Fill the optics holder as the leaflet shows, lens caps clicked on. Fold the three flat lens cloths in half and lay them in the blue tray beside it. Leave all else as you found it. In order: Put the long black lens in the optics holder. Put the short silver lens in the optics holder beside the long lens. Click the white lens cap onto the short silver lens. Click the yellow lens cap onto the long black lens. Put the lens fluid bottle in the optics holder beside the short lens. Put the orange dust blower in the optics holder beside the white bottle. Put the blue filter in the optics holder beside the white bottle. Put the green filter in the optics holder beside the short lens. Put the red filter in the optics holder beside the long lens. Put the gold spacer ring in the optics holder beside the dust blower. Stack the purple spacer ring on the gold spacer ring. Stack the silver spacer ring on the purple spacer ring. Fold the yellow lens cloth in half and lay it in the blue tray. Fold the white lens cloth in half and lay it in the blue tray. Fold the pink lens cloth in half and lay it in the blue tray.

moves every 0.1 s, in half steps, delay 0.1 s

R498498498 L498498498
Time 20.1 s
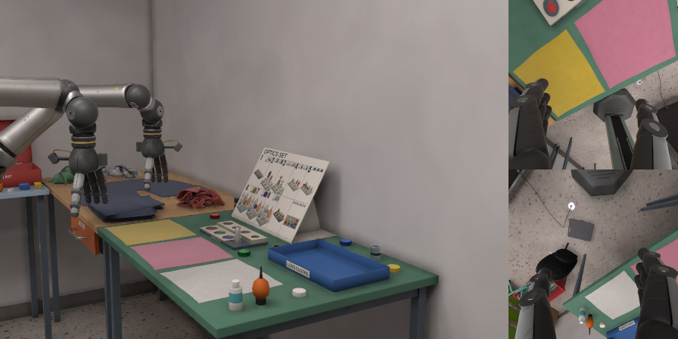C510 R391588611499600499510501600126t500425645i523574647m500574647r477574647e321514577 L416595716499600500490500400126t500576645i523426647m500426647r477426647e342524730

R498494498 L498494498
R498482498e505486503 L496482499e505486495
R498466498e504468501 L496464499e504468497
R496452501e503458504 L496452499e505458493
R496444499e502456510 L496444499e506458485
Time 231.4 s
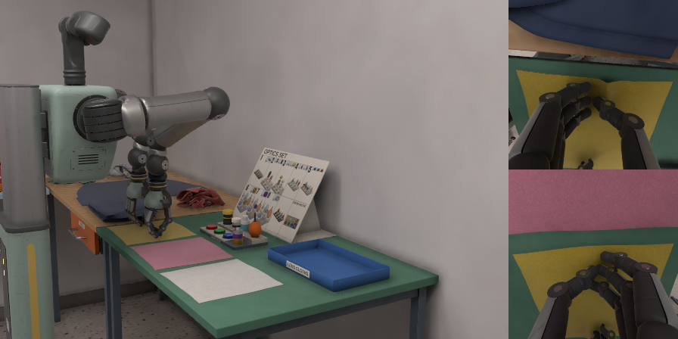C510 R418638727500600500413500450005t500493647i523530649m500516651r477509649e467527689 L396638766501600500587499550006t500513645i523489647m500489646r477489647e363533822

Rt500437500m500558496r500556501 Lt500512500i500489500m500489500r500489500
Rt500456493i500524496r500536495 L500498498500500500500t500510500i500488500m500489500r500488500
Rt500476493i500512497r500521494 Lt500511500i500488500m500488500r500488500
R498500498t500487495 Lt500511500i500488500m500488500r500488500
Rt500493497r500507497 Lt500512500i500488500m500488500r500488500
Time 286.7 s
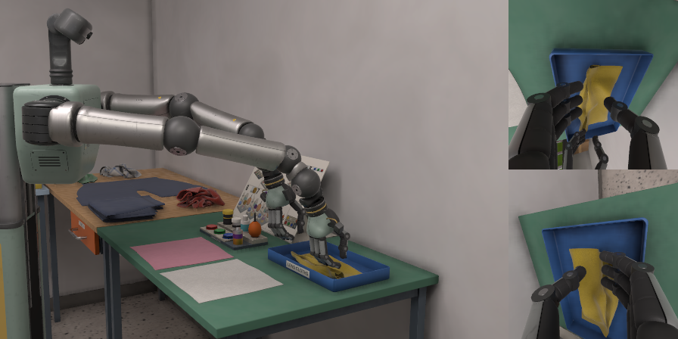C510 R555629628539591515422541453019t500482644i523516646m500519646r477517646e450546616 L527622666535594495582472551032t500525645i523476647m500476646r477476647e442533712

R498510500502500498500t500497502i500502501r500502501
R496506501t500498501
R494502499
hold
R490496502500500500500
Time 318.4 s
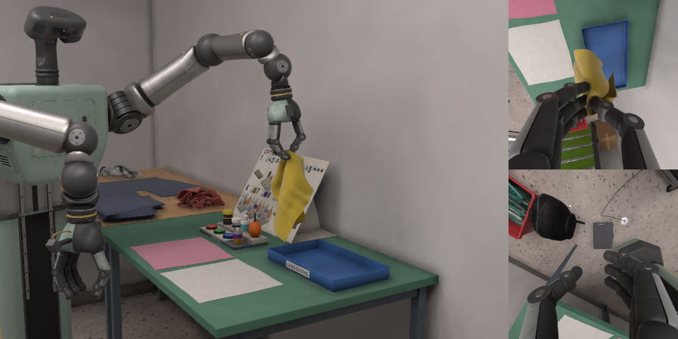C510 R410615537500600500406500535033t500474645i523524647m500525647r477524647e339519542 L520559642514599497596487526000t500504642i523486647m500487648r477486646e464487705

R479488544502508500500e486486498 L445496487502522502500
R479488544500508500500e488476502 L441496490500524502500
R478488546500508500500e490482502 L437498490501526504500e485482509
R478486548500510500500 L436498493503526504500e482478503
R476486547500510500500 L432498491502524502500e489484504
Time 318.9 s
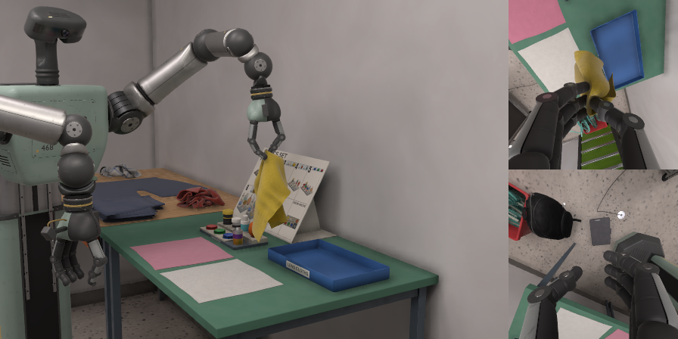C510 R404612549500600500410500543033t500474645i523524647m500525647r477524647e334515542 L504559639512599496599489503000t500504642i523486647m500487648r477486646e461482709

R478488546502508500500 L429500490502526502500e493490505
R478488548502508500500e494486503 L432498491503526504500
R478486550500510502500e499474506 L430498494503526504500
R478486550500510500500e499478506 L432498493502524502500
R478488548500508500500 L432500493502524502500
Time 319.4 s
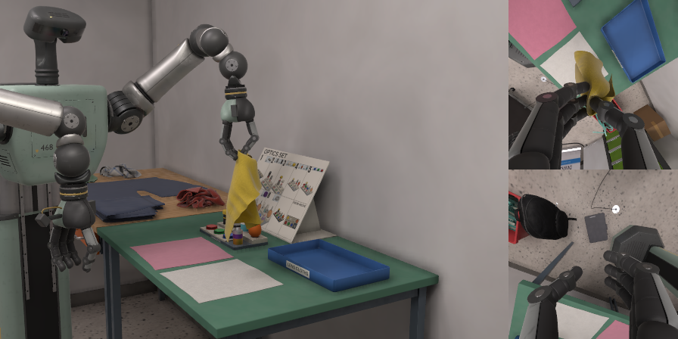C510 R398609562500600500414501551033t500474645i523524647m500525647r477524647e331510543 L486559636509599495597490479000t500504642i523486647m500487648r477486646e459479712

R478488546500508500500 L432500493503524504500
R478488546502508502500 L432500493503524504500
R478488546502508502500 L436500493502522502500
R480488546500508500500 L438500492502522502500
R481486544500508500500e503480508 L440502494503522504500
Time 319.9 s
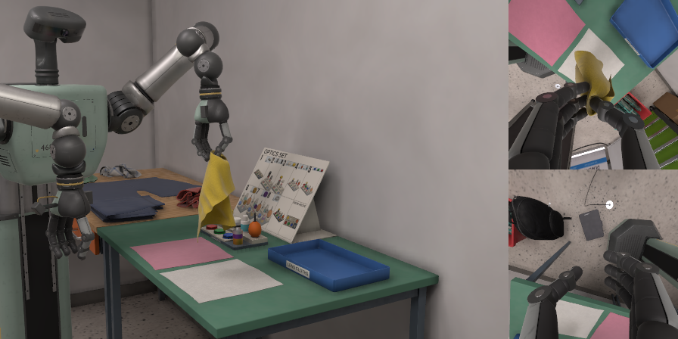C510 R392606575500600500418500557033t500474645i523524647m500525647r477524647e330509543 L468560634506600496591493458000t500504642i523486647m500487648r477486646e458478711

R481488542500508500500e506468513 L443502498501520504500
R481488542500508500500e506474511 L443502498500518502500
R482490540500506500500e507488507 L447502497502518502500
R484490535502506500500e507494507 L451504496502518502500
R485492531502506500500 L455504496502516502500
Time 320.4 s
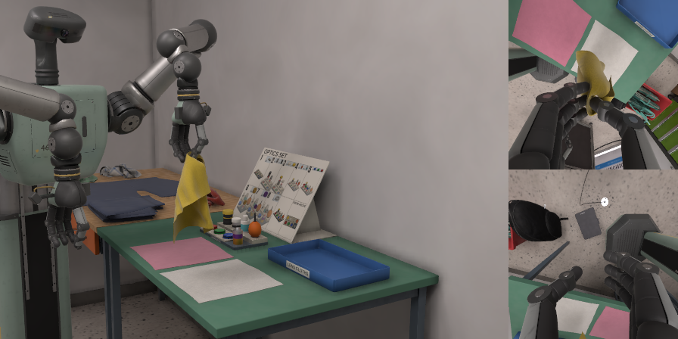C510 R388603585500600500422501563033t500474645i523524647m500525647r477524647e332503545 L453561633504600497582495443000t500504642i523486647m500487648r477486646e456476709

R485492529500506500500 L459502497500512502500
R487492529500506502500 L459502499500512502500
R488492526500504502500 L464502500500512502500e492492489
R490494522500504500500 L469502499500510502500
R492496514 L482500499
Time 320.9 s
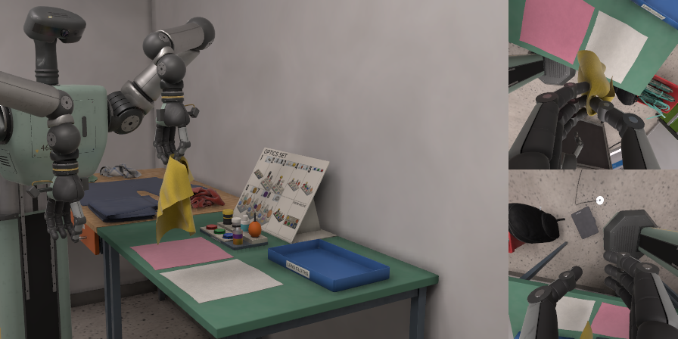C510 R385602592500600500426500567033t500474645i523524647m500525647r477524647e333502547 L444562632502600498575497434000t500504642i523486647m500487648r477486646e454475707

L492498501500502500500
L498498500
hold
hold
hold
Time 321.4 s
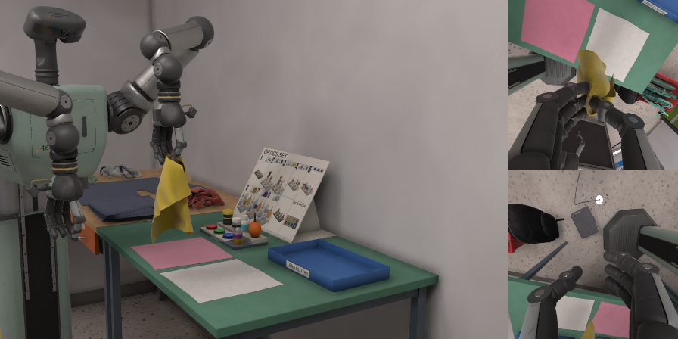C510 R384601592500600500426500567033t500474645i523524647m500525647r477524647e333502547 L443562631502600498574497433000t500504642i523486647m500487648r477486646e454474707

hold
L500498502
hold
hold
hold
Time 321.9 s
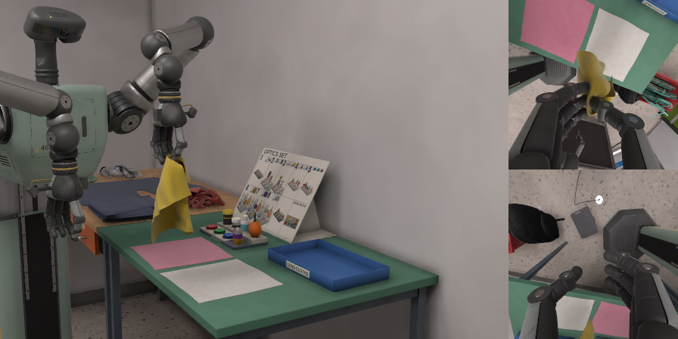C510 R384601592500600500426500567033t500474645i523524647m500525647r477524647e333502547 L443562631502600498574497433000t500504642i523486647m500487648r477486646e454475707

hold
B500500504
B500500511
B500500519
B500500527
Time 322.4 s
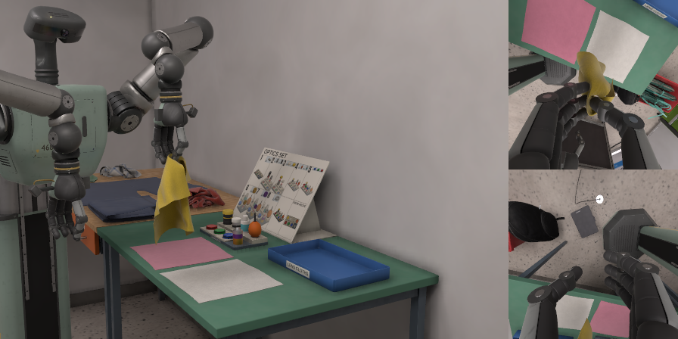C510 R387602594500600500424500565033t500474645i523524647m500525647r477524647e337502546 L444562634503600498576497436000t500504642i523486647m500487648r477486646e453475711

B500499535
B499499542
B499500550
B500500555
B500499562
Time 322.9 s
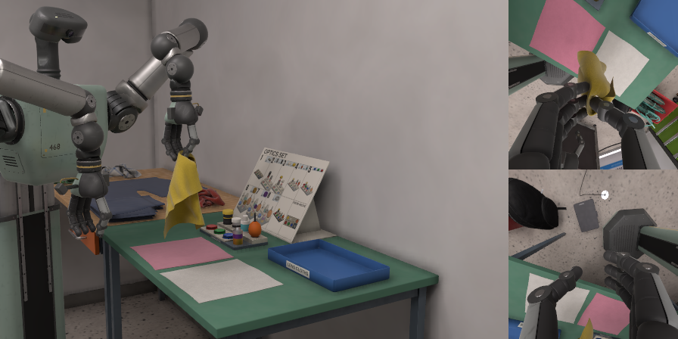C510 R400601603500600500414500551033t500474645i523524647m500525647r477524647e359502548 L450561653503600498586497449000t500504642i523486647m500487648r477486646e446475729

B499499568
B499499572
R496498503 B500499574
B500500577
L498500500 B499500581
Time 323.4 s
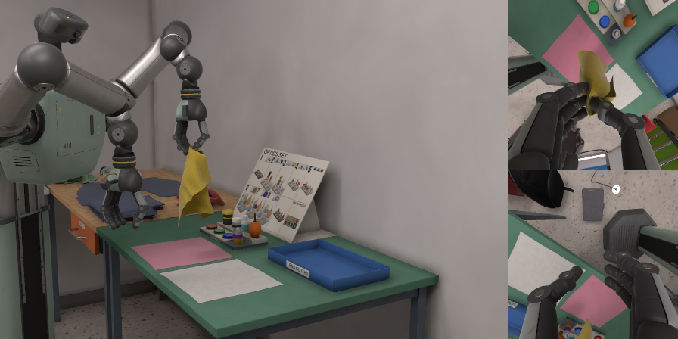C510 R418601622500600500403500526033t500474645i523524647m500525647r477524647e394502558 L453562683503600499597497475000t500504642i523486647m500487648r477486646e428475756

B499499583
B499499583
B500499583
B500499583
B499499581
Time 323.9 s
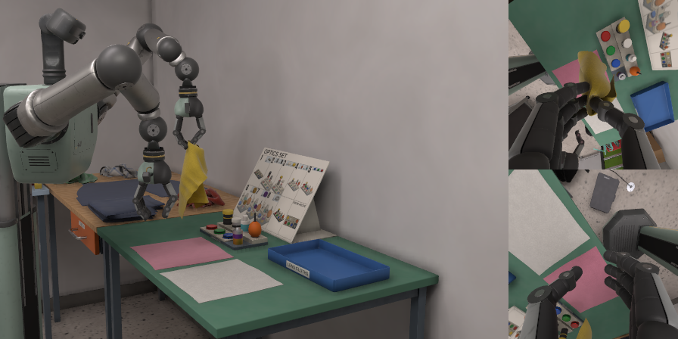C510 R432601649500600500400500494033t500474645i523524647m500525647r477524647e428502580 L445562718503600500600497506000t500504642i523486647m500487648r477486646e399475779

B499500577
B500499575
B500499571
B499499566
B499500560
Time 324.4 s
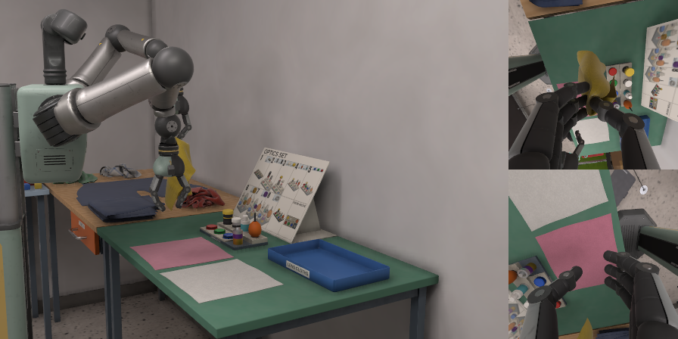C510 R436601675500600500405500467033t500474645i523524647m500525647r477524647e451502608 L430562745503600501594497533000t500504642i523486647m500487648r477486646e369475792

B500500556
B500499547
B500499541
B500500534
B500500526
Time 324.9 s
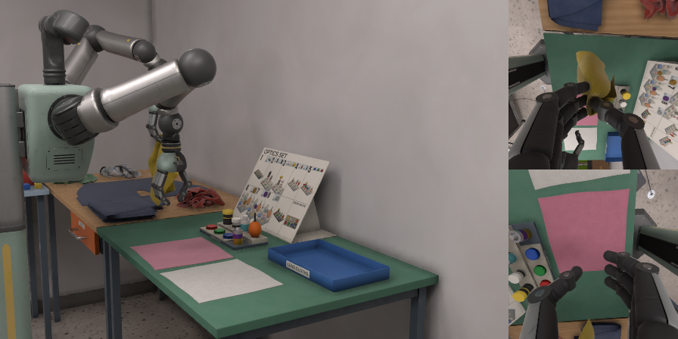C510 R435601691500600500413500451033t500474645i523524647m500525647r477524647e462502628 L417562760503600501587497549000t500504642i523486647m500487648r477486646e349475795

B499500519
B499500510
hold
hold
hold
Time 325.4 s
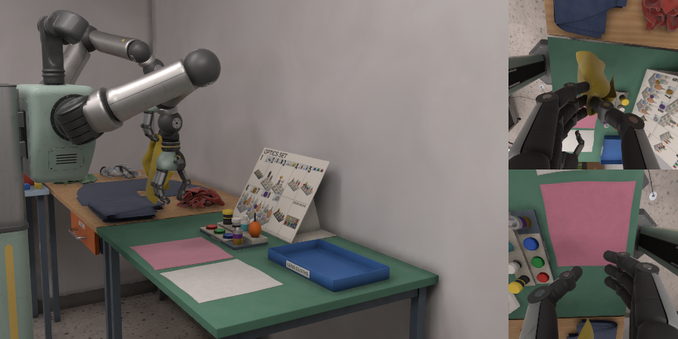C510 R434601694500600500414500448033t500474645i523524647m500525647r477524647e463502632 L414562762503600502585497552000t500504642i523486647m500487648r477486646e345475795

hold
hold
hold
hold
hold
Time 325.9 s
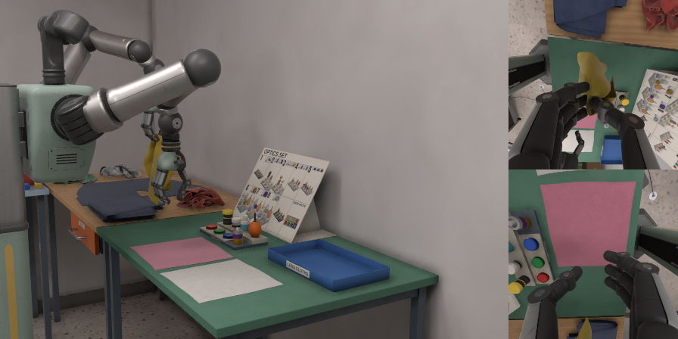C510 R434601694500600500414500448033t500474645i523524647m500525647r477524647e463502632 L414562762503600502586497552000t500504642i523486647m500487648r477486646e345475795

hold
hold
hold
hold
hold
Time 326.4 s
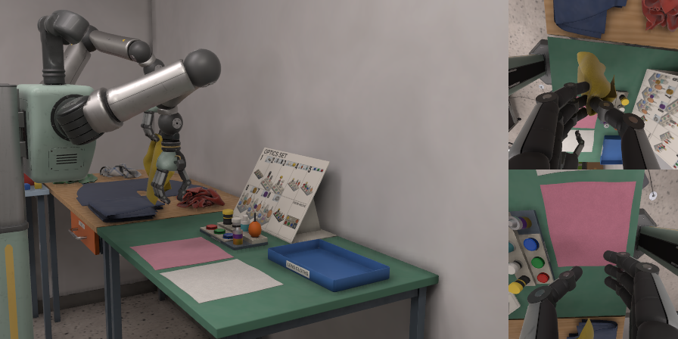C510 R434601694500600500414500448033t500474645i523524647m500525647r477524647e463502632 L414562762503600502586497552000t500504642i523486647m500487648r477486646e345475795

hold
hold
hold
hold
hold
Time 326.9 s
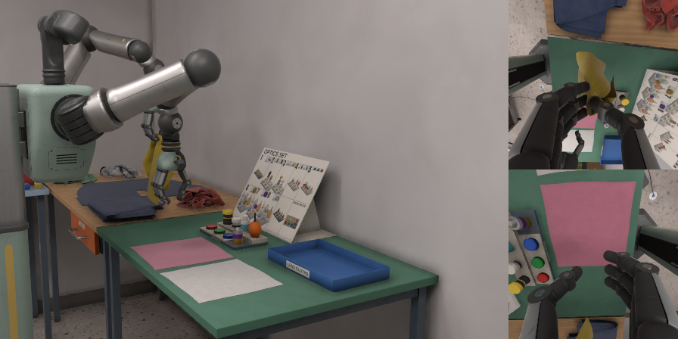C510 R434601694500600500414500448033t500474645i523524647m500525647r477524647e463502632 L414562762503600502586497552000t500504642i523486647m500487648r477486646e345475795

hold
hold
hold
hold
hold
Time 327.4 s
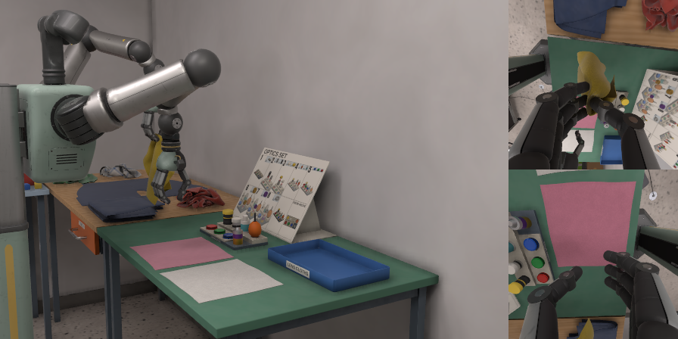C510 R434601694500600500414500448033t500474645i523524647m500525647r477524647e463502632 L414562762503600502586497552000t500504642i523486647m500487648r477486646e345475795

hold
hold
hold
hold
hold
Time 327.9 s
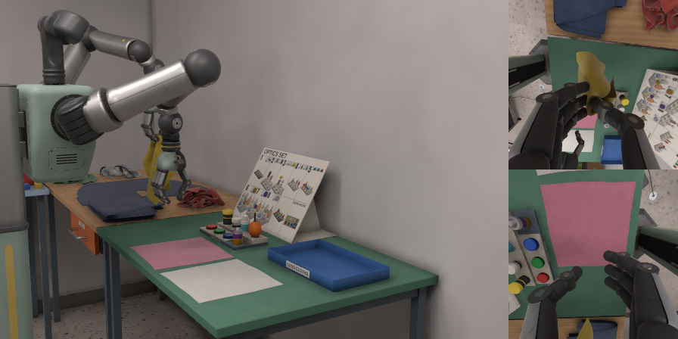C510 R434601694500600500414500448033t500474645i523524647m500525647r477524647e463502632 L414562762503600502586497552000t500504642i523486647m500487648r477486646e345475795

hold
hold
hold
hold
hold
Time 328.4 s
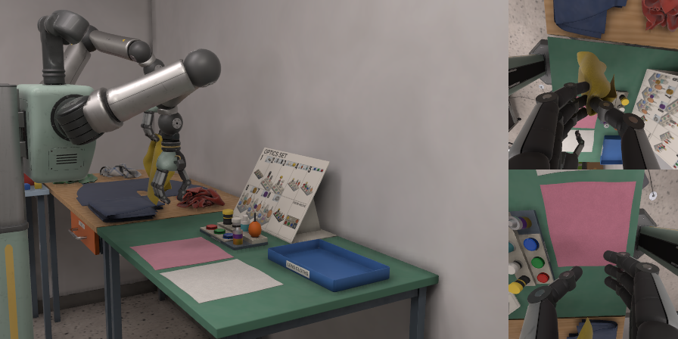C510 R434601694500600500414500448033t500474645i523524647m500525647r477524647e463502632 L414562762503600502586497552000t500504642i523486647m500487648r477486646e345475795

hold
hold
hold
hold
L510504496
L519512493500502502500
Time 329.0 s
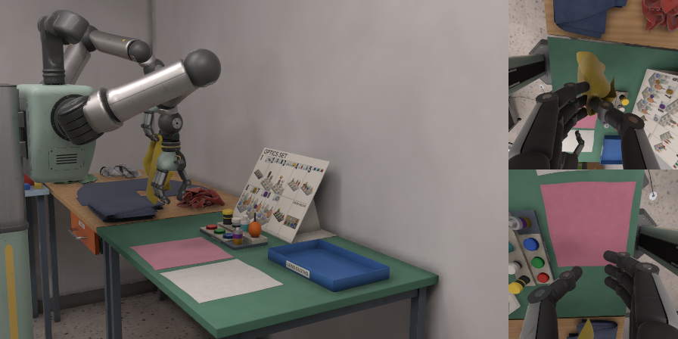C510 R434601694500600500414500448033t500474645i523524647m500525647r477524647e463502632 L415562762503600502586497552000t500504642i523486647m500487648r477486646e346475795

L527518491498502502500
L529520491
L529522491498502502500
L527526489
L522530488
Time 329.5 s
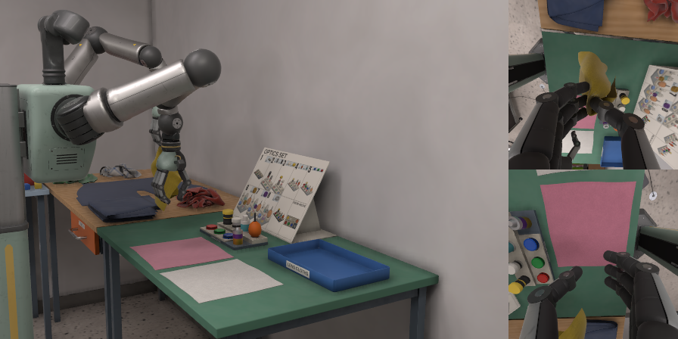C510 R434601694500600500414500448033t500474645i523524647m500525647r477524647e463502632 L423568760500600500587500550000t500504642i523486647m500487648r477486646e356477792

L515534491500500500500
L507540493
L501542492
L497544492
L497548494e521518504
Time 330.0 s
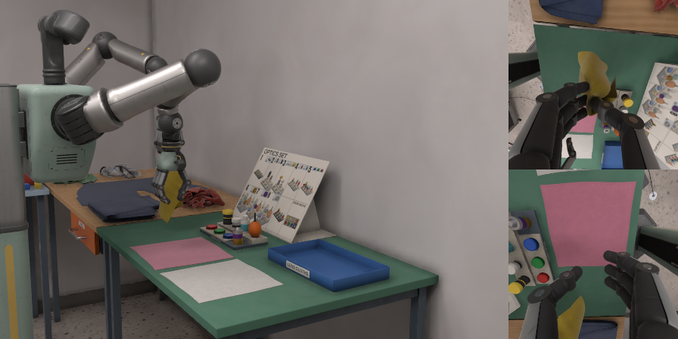C510 R434601694500600500414500448033t500474645i523524647m500525647r477524647e463502632 L425580757500600500587500550000t500504642i523486647m500487648r477486646e363482793

L495546493
L492544491500502500500
L492540491
L489536494
L485532493
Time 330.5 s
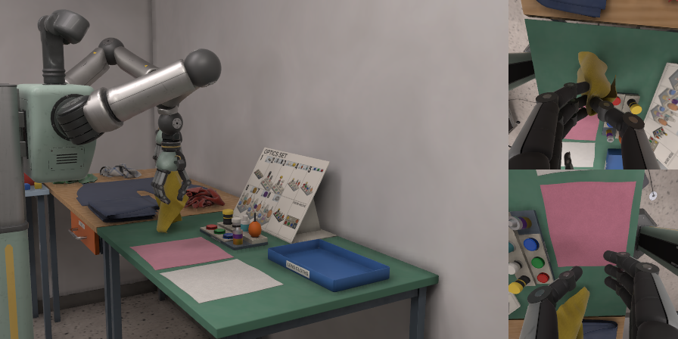C510 R434602694500600500414500448033t500474645i523524647m500525647r477524647e463501632 L424592756500600500587500550000t500504642i523486647m500487648r477486646e367487795

L483530493
L485524493
L487520494
L491510495
hold
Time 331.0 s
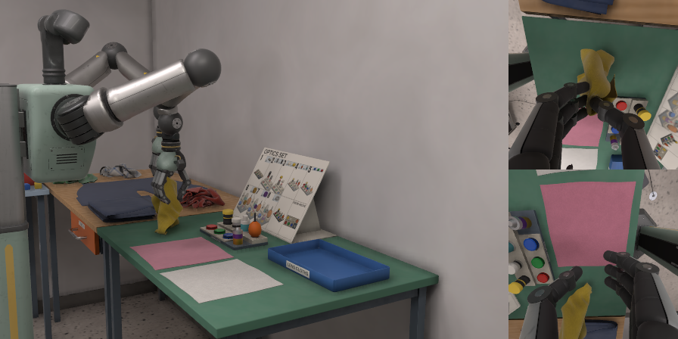C510 R434601694500600500414500448033t500474645i523524647m500525647r477524647e463501632 L420598754500600500587500550000t500504642i523486647m500487648r477486646e369490796

hold
hold
hold
hold
hold
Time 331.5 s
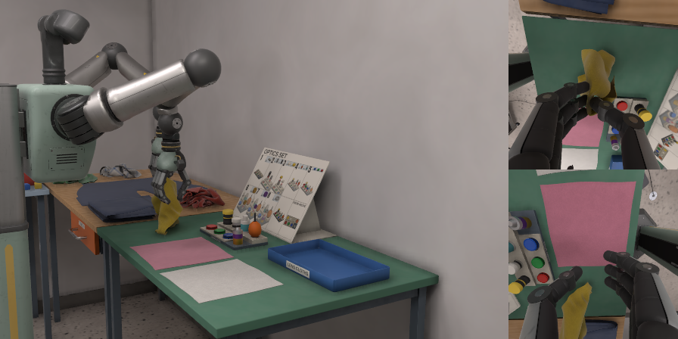C510 R434601694500600500414500448033t500474645i523524647m500525647r477524647e463501632 L420598754500600500587500550000t500504642i523486647m500487648r477486646e369490796

hold
hold
hold
hold
hold
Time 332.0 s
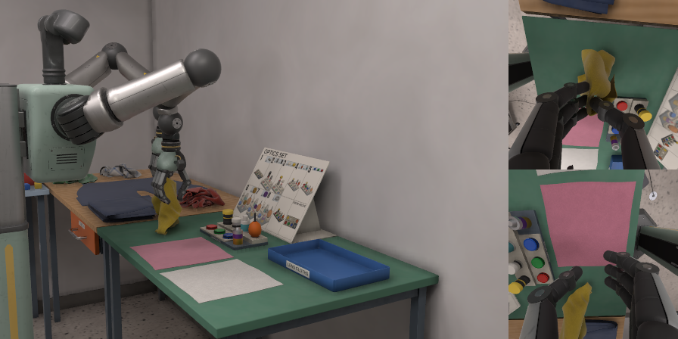C510 R434601694500600500414500448033t500474645i523524647m500525647r477524647e463501632 L420598754500600500587500550000t500504642i523486647m500487648r477486646e369490796

hold
hold
hold
hold
hold
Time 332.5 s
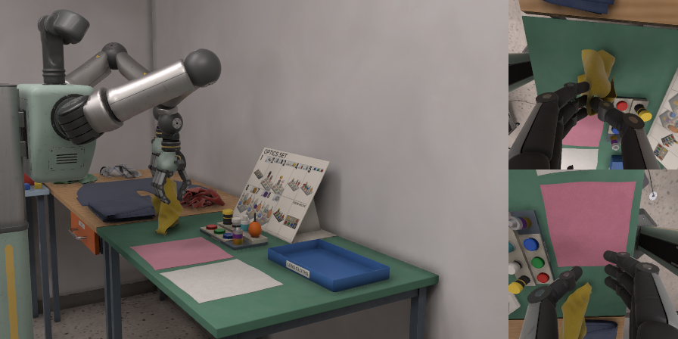C510 R434601694500600500414500448033t500474645i523524647m500525647r477524647e463501632 L420598754500600500587500550000t500504642i523486647m500487648r477486646e369490796

hold
hold
hold
hold
hold
hold
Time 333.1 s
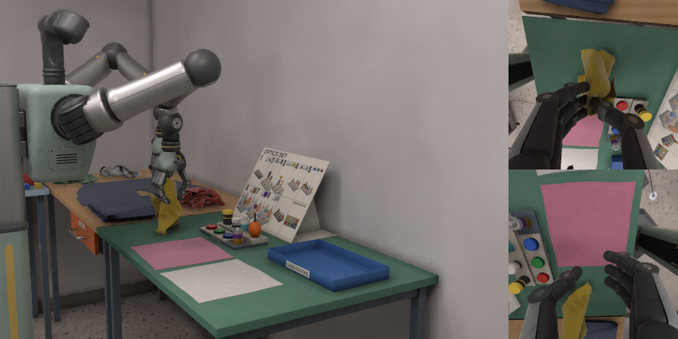C510 R434601694500600500414500448033t500474645i523524647m500525647r477524647e463501632 L420598754500600500587500550000t500504642i523486647m500487648r477486646e369490796

hold
hold
hold
hold
hold
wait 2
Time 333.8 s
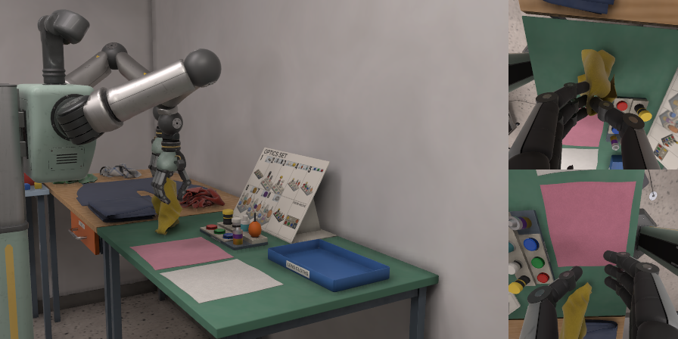C510 R434601694500600500414500448033t500474645i523524647m500525647r477524647e463501632 L420598754500600500587500550000t500504642i523486647m500487648r477486646e369490796

hold
hold
hold
hold
hold
hold
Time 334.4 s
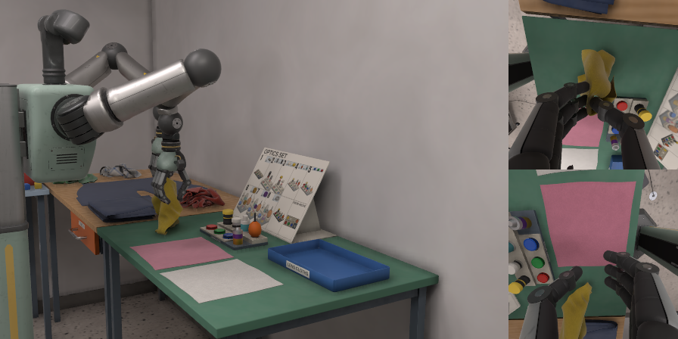C510 R434601694500600500414500448033t500474645i523524647m500525647r477524647e463501632 L420598754500600500587500550000t500504642i523486647m500487648r477486646e369490796

hold
L486504492
L473510486
L464516482498500502500e500504502
L460520479
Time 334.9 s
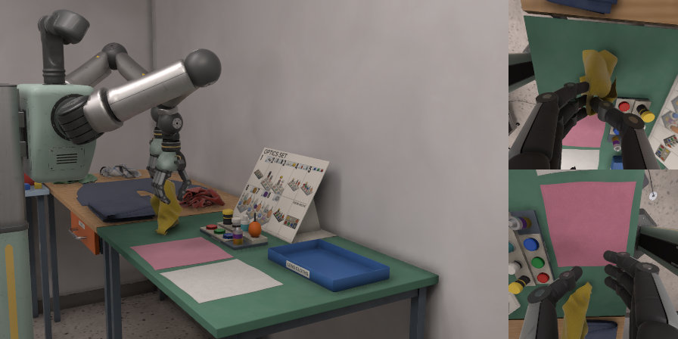C510 R434602694500600500414500448033t500474645i523524647m500525647r477524647e463501632 L417599752500600500587500549000t500504642i523486647m500487648r477486646e368491797

L457522475497500505500
L455526473497500505500
L453532474497500505500
L451534474497500507500
L449538472495500509500e518522499
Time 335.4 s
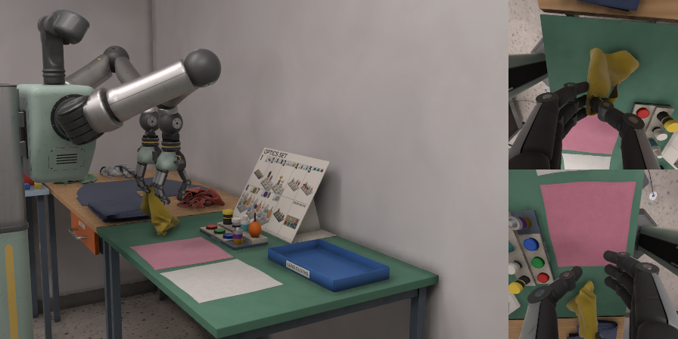C510 R434601694500600500414500448033t500474645i523524647m500525647r477524647e463502632 L405607745496600497587505550000t500504642i523486647m500487648r477486646e371495798

L451540472495500509500
L455542473495500507500
L457544477495500507500
L462546480497500507500
L466546481497500505500
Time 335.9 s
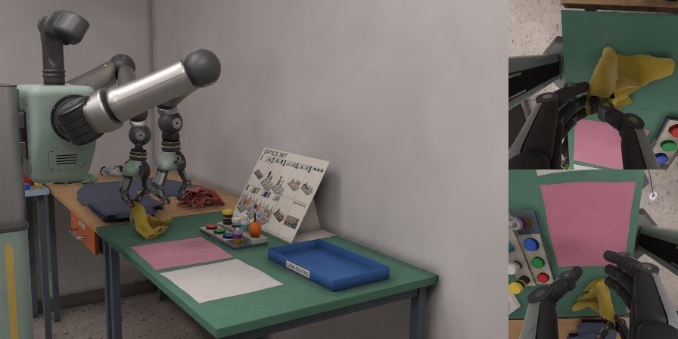C510 R434601694500600500414500448033t500474645i523524647m500525647r477524647e463502632 L393619738488599493586514549000t500504642i523486647m500487648r477486646e377504798

L473544484
L476542488498500502500
L480536489
L484530491498500502500e517524493
L491518495
